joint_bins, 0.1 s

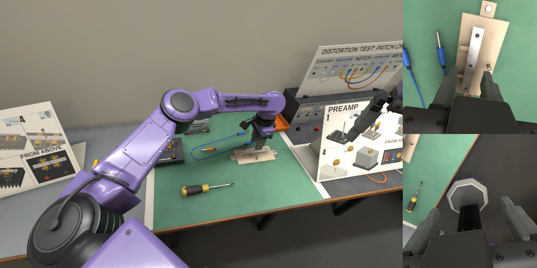R joints 146 23 59 83 101 117 -172, 477 -107 385, 0 0 -100, 0 -100 0, 94. L joints 99 15 61 53 -40 -89 14, 645 140 70, 0 0 -100, -70 -71 0, 38. Torso joints 727. Base. Head 36 46. Camera 116 47 623, 56 41 -72, 59 -81 0

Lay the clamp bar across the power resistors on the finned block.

128 128 128 128 128 128 128 255 126 128 127 128 127 131 127 81 128 128 128 128 128 128
